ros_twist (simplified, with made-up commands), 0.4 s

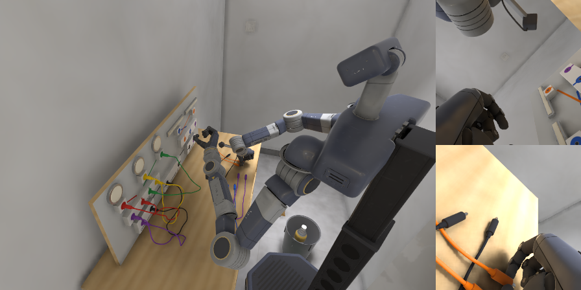R 518 -77 3, -13 -6 -99, 39 -92 0, 0, tips 17 35 106, 20 57 107, 7 44 64, -10 41 58, -21 41 52. L 583 189 296, 98 10 19, -10 100 0, 11, tips 17 -29 107, 18 -66 108, 6 -43 75, -10 -40 67, -21 -39 60. Base. Camera -124 721 878, 59 -54 -59, -66 -75 2

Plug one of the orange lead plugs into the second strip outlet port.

right_twist: {linear: {x: 0.017, y: 0.016, z: 0.087}, angular: {x: 0.02, y: 0.00, z: 0.47}}
right_gripper: {position: 0.000}
right_thumb: {thumb_x: 0.000, thumb_y: 0.000, thumb_z: 0.000}
right_index: {index_x: 0.000, index_y: 0.000, index_z: 0.000}
right_middle: {middle_x: 0.000, middle_y: 0.003, middle_z: -0.004}
right_ring: {ring_x: -0.002, ring_y: 0.002, ring_z: -0.002}
right_little: {little_x: -0.001, little_y: 0.002, little_z: -0.004}
left_twist: {linear: {x: 0.000, y: 0.000, z: 0.000}, angular: {x: 0.00, y: 0.00, z: 0.00}}
left_gripper: {position: 0.011}
left_thumb: {thumb_x: 0.000, thumb_y: 0.000, thumb_z: 0.000}
left_index: {index_x: 0.000, index_y: 0.000, index_z: 0.000}
left_middle: {middle_x: 0.000, middle_y: 0.000, middle_z: 0.000}
left_ring: {ring_x: 0.000, ring_y: 0.000, ring_z: 0.000}
left_little: {little_x: 0.000, little_y: 0.000, little_z: 0.000}
cmd_vel: {linear: {x: 0.000, y: 0.000}, angular: {z: 0.000}}
